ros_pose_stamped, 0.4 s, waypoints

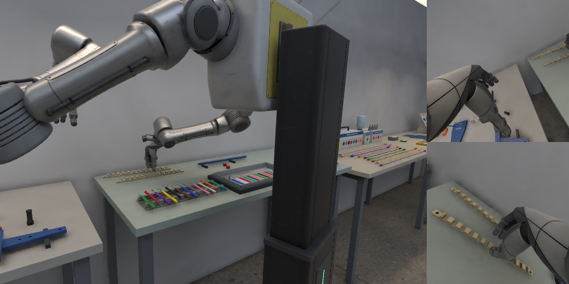R 676 -95 903, 0 0 -100, 96 -27 0, 28, tips 15 29 135, 25 73 135, 6 73 135, -11 73 131. L 501 338 1174, 0 0 -100, -100 0 0, 104, tips 9 10 133, 25 -112 135, 6 -113 135, -11 -113 131. Base. Camera -341 658 1261, 63 -75 -18, -77 -64 2
right_pose: {position: {x: 0.6760, y: -0.0952, z: 0.9035}, orientation: {x: 0.798, y: 0.603, z: -0.001, w: 0.001}}
right_gripper: {position: 0.0276}
right_thumb: {thumb_x: 0.0150, thumb_y: 0.0289, thumb_z: 0.1345}
right_index: {index_x: 0.0252, index_y: 0.0728, index_z: 0.1353}
right_middle: {middle_x: 0.0064, middle_y: 0.0727, middle_z: 0.1351}
right_ring: {ring_x: -0.0112, ring_y: 0.0730, ring_z: 0.1314}
left_pose: {position: {x: 0.5008, y: 0.3375, z: 1.1742}, orientation: {x: 0.707, y: -0.707, z: 0.000, w: 0.001}}
left_gripper: {position: 0.1037}
left_thumb: {thumb_x: 0.0088, thumb_y: 0.0099, thumb_z: 0.1331}
left_index: {index_x: 0.0249, index_y: -0.1125, index_z: 0.1348}
left_middle: {middle_x: 0.0065, middle_y: -0.1126, middle_z: 0.1353}
left_ring: {ring_x: -0.0114, ring_y: -0.1133, ring_z: 0.1313}
base: {forward: 0.0000, left: 0.0000, turn_left: 0.000}

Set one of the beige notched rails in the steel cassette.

right_pose: {position: {x: 0.6755, y: -0.0948, z: 0.8682}, orientation: {x: 0.798, y: 0.603, z: 0.000, w: 0.001}}
right_gripper: {position: 0.0282}
right_thumb: {thumb_x: 0.0147, thumb_y: 0.0280, thumb_z: 0.1341}
right_index: {index_x: 0.0247, index_y: 0.0720, index_z: 0.1353}
left_pose: {position: {x: 0.5007, y: 0.3375, z: 1.1741}, orientation: {x: 0.707, y: -0.707, z: 0.000, w: 0.001}}
base: {forward: -0.0001, left: 0.0000, turn_left: 0.000}
